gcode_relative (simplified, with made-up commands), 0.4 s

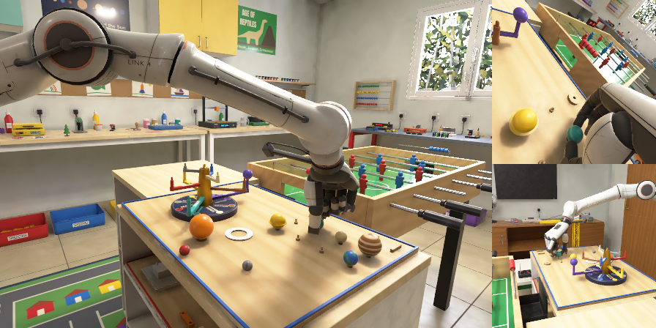R 823 -229 800, 1 0 -100, 86 50 1, 13, tips 24 41 154, 25 89 156, 9 62 100, -14 58 89, -30 56 80. Base. Camera 292 -677 1101, 56 80 -21, 82 -57 2

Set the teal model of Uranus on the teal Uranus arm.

G91 G1 X-21.4 Y15.4 Z30.2 A0.3 B0.3 C-0.8 S0.0
M100 (thumb) -0.2 1.1 0.1
M100 (index) 0.3 -1.4 0.1
M100 (middle) 0.0 -0.2 -5.2
M100 (ring) -0.3 1.0 -5.4
M100 (little) -0.4 1.2 -4.1
